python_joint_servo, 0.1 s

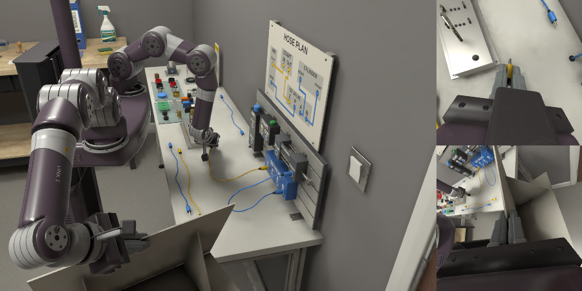R joints 84 50 18 50 -146 -101 -103, 224 -588 309, 49 61 -62, 36 -79 -49, 7. L joints -17 58 37 96 80 -48 15, 371 262 32, 22 70 -69, 96 -29 1, 13. Torso joints 819. Base. Camera 367 -1121 847, 2 86 -51, 100 -2 0
right.servo_j([1.470, 0.875, 0.319, 0.878, -2.550, -1.762, -1.789])
right.gripper.move(0.007)
left.servo_j([-0.296, 1.010, 0.649, 1.668, 1.392, -0.831, 0.269])
left.gripper.move(0.013)
torso.move(0.819)
base.move(0.000, 0.000, 0.000)

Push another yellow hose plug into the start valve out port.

right.servo_j([1.471, 0.879, 0.317, 0.875, -2.550, -1.767, -1.787])
right.gripper.move(0.000)
left.servo_j([-0.314, 0.878, 0.627, 1.781, 1.440, -0.824, 0.213])
left.gripper.move(0.000)
